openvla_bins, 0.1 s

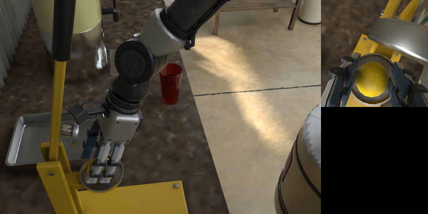R -132 114 663, -40 76 51, -34 -64 69, 53. Camera 787, 0 -73 -68

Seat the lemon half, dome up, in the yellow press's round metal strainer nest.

128 131 132 128 128 128 101
